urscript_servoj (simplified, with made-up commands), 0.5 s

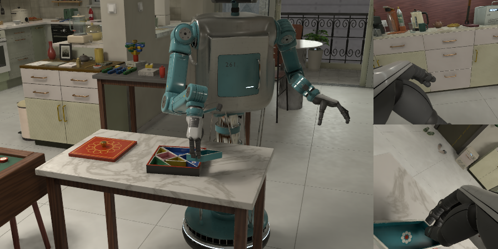R joints 23 14 -6 103 0 -92 32, 512 -300 91, -9 5 -99, 89 -44 -11, 0, tips 15 39 124, 24 53 125, 6 52 125. L joints -30 29 -3 138 -29 -69 113, 350 359 107, 61 -10 -78, -31 -94 -13, 96, tips 15 12 123, 21 -106 124, 4 -106 125. Torso joints 324. Base. Camera 1835 -655 668, -92 22 -32, 24 97 -1
right: servoj([0.4081, 0.2477, -0.0977, 1.7915, -0.0016, -1.5974, 0.5513])
right: rq_move(255)
right: set_thumb([0.015, 0.039, 0.124])
right: set_index([0.024, 0.053, 0.125])
right: set_middle([0.006, 0.052, 0.125])
left: servoj([-0.5234, 0.5079, -0.0588, 2.4075, -0.5143, -1.1998, 1.9774])
left: rq_move(0)
left: set_thumb([0.015, 0.012, 0.123])
left: set_index([0.021, -0.106, 0.124])
left: set_middle([0.004, -0.106, 0.125])
set_torso([0.324])
set_base([0.000, 0.000, 0.0000])

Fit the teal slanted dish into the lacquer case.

right: servoj([0.3424, 0.2197, -0.0101, 1.8614, -0.1707, -1.7162, 0.7649])
right: set_thumb([0.017, 0.050, 0.120])
right: set_index([0.023, 0.049, 0.123])
right: set_middle([0.005, 0.047, 0.123])
